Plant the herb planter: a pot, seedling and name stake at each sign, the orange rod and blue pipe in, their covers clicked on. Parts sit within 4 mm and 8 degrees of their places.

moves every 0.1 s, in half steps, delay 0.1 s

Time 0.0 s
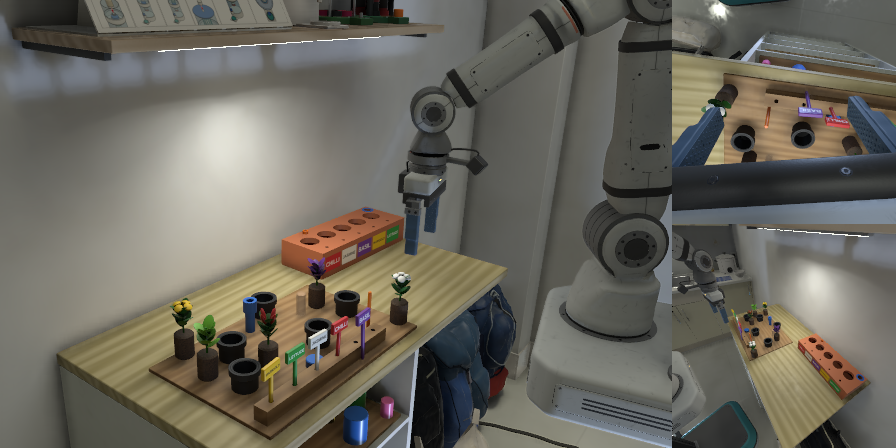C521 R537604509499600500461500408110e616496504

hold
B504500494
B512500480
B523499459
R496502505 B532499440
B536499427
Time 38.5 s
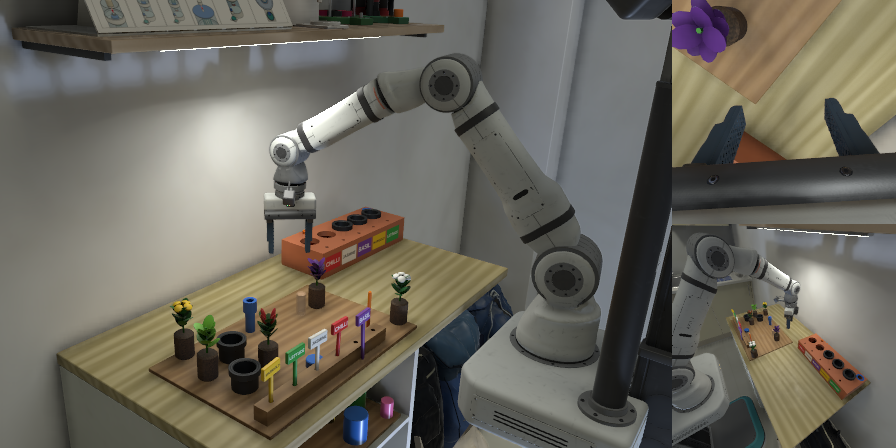C521 R472638570499600500401499485070e549538539

R457506395500494500500
R457508395498494499500
R461508395497494501500
R464508394499494502500
R467508391500494500500
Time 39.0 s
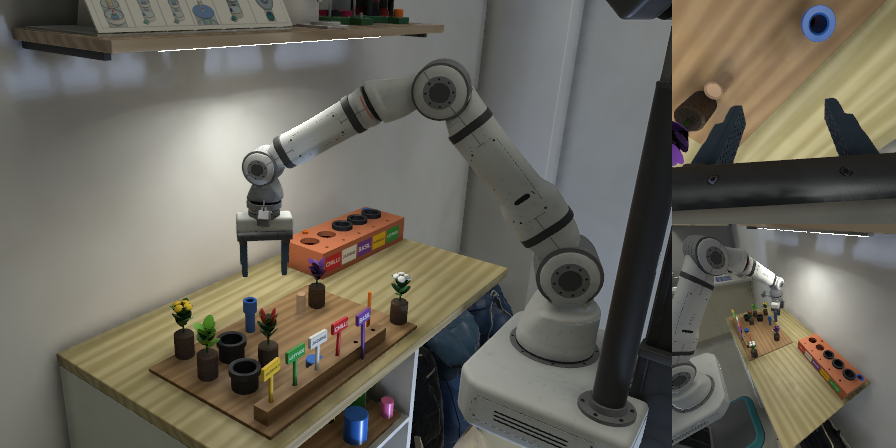C521 R461640542499600500402499480070e543540528

R467510391500494500500
R470512390500494500500
R476514392499494502500
R482516398
R485518412498496499500
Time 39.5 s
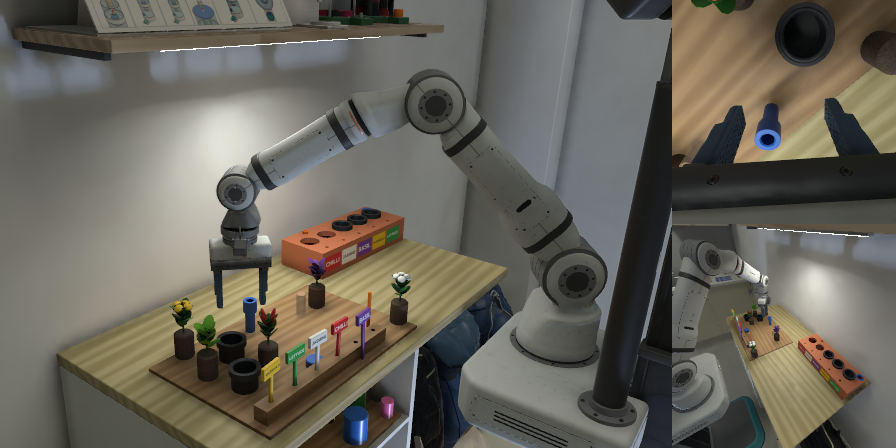C521 R454644514499600500403499475070e538544515

R490518436498496499500
R494518459
R498510482
hold
R500500500
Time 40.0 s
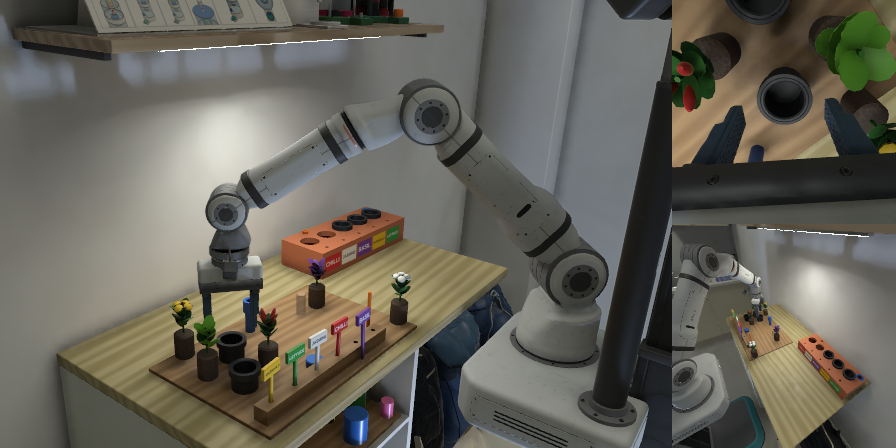C521 R453647504500600499404499473070e535547511

hold
R500502500
R500516500
R500532500
R500536500
R500530500
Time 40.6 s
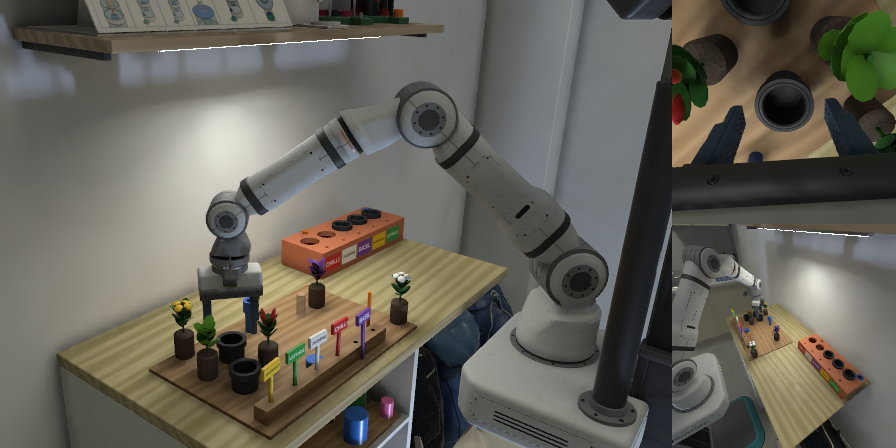C521 R453652504500600499404499473070e533549511

R502516501
R502506501
hold
R500500500502500501481
hold
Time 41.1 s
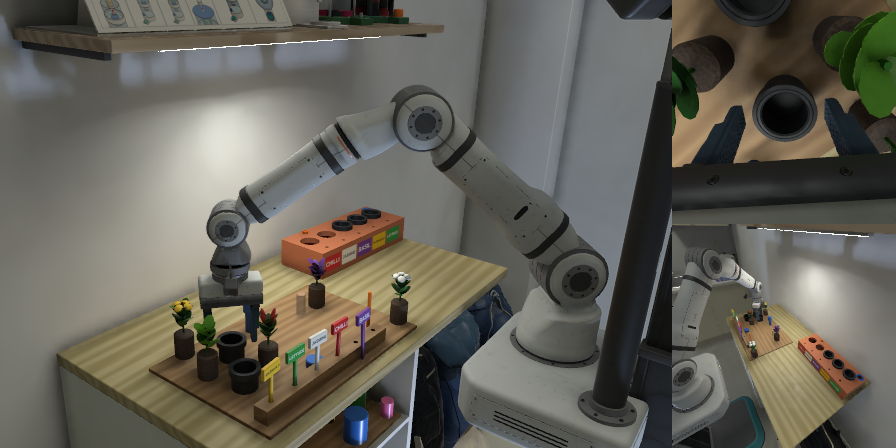C521 R453655504499600500404499473070e533549510

hold
hold
hold
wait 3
R501478503
R502456507
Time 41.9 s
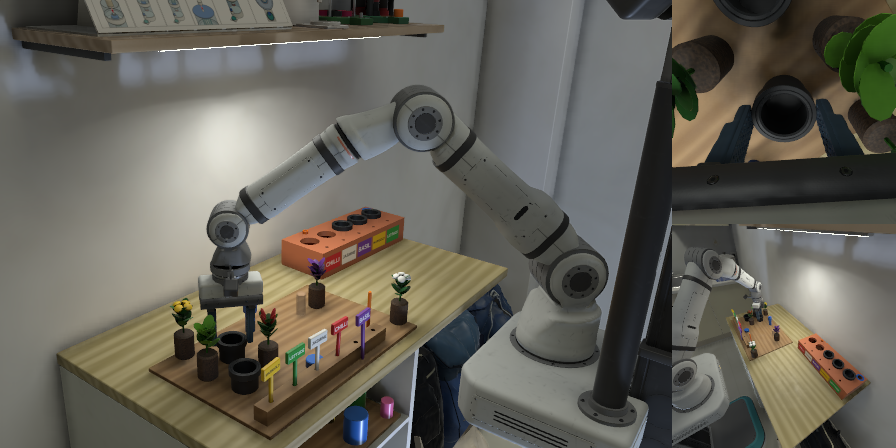C521 R453655504499600500404499473055e533549510

R504438517500502500500
R510432530500504500500
R516432547498510499500
R522438564500514500500
R528448584500518500500
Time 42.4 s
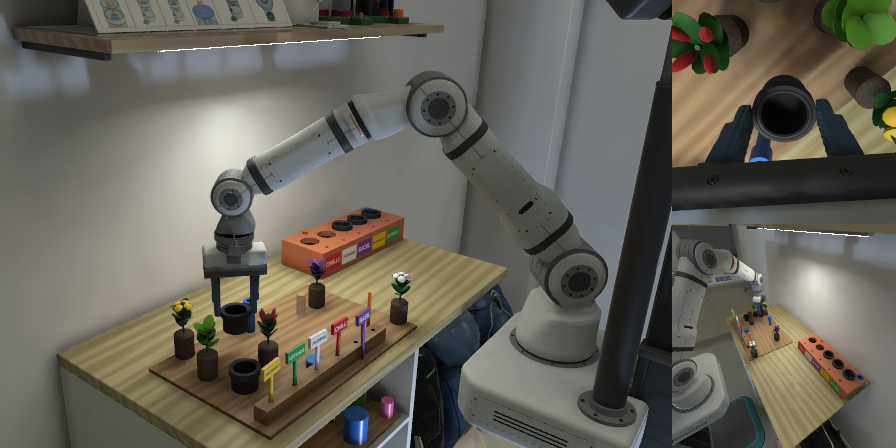C521 R455638512499600499402499478055e541541515

R531456596501520498500
R534464606500522500500
R535474608500524500500
R535482608501524498500
R535488608501524498500
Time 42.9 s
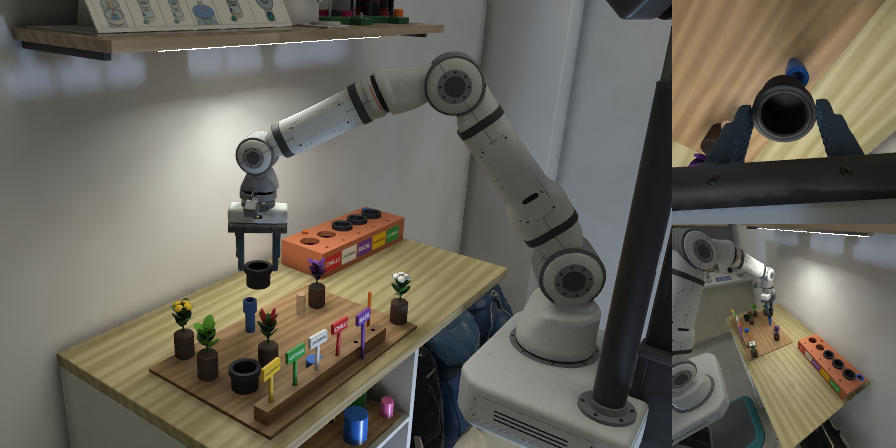C521 R464629538499600499400499498055e549535526

R537492609503524499500
R537494609502522501500
R537496609500522500500
R534500610500524500500
R536502611503524499500
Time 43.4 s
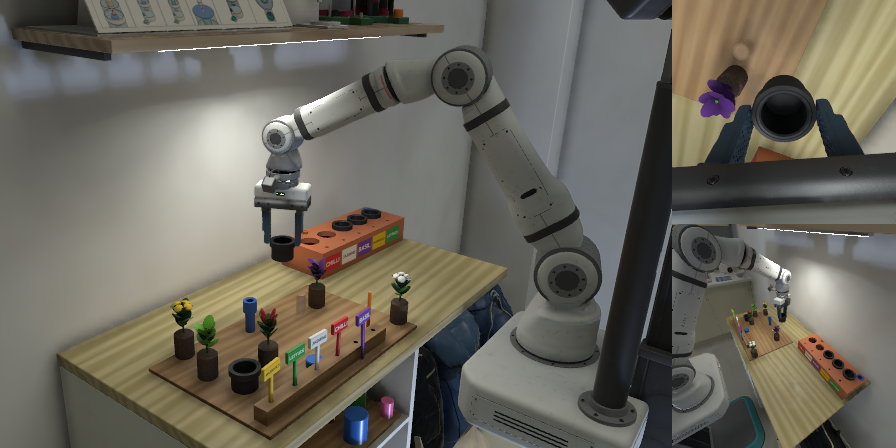C521 R473627567499600499402499518055e554535537

R537502609503524499500
R537504609500524500500
R534504610500524500500
R537506609500524500500
R537508609502522501500
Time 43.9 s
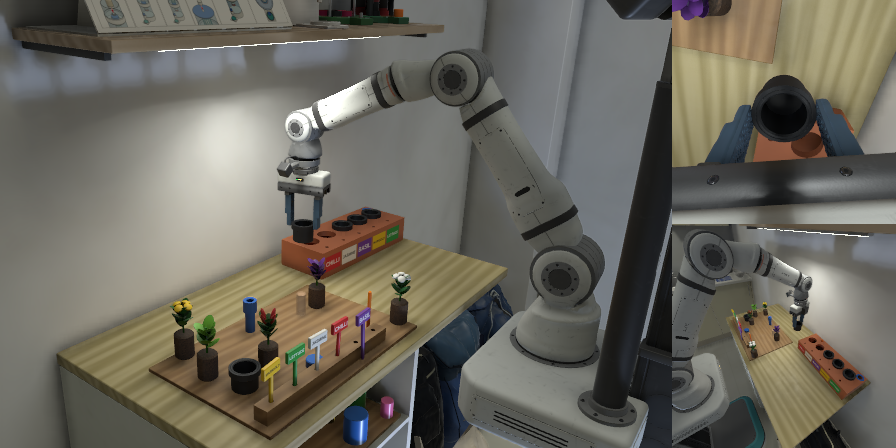C521 R482628596500600500408500539055e556538550

R537510609502522501500
R536514606501524498500
R531520598501522498500
R528524584502518501500
R521526557502512501500
